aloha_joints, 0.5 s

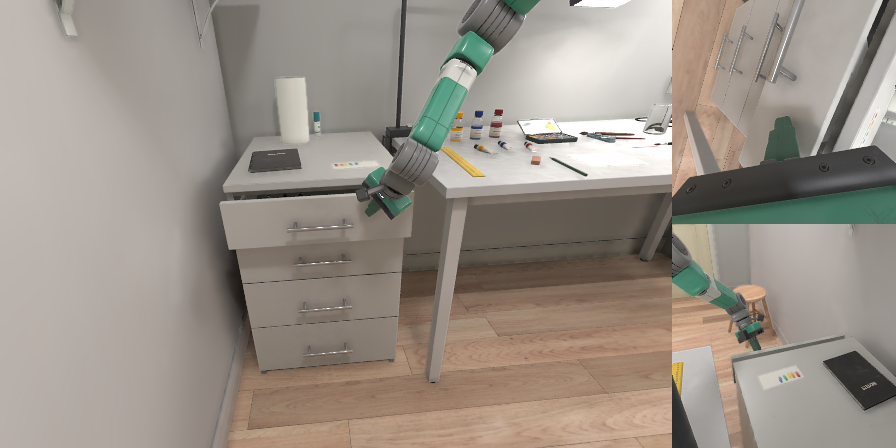R joints 67 52 -135 80 6 -73 26, 376 -213 65, 27 -62 -74, 55 -53 65, 0. Torso joints 265. Camera 515 546 419, -6 -89 -45, -100 8 -3
[1.170, 0.900, -2.356, 1.392, 0.113, -1.281, 0.457, 0.00, 0.265]

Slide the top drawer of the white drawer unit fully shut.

[1.266, 0.899, -2.327, 1.347, 0.072, -1.202, 0.370, 0.01, 0.265]
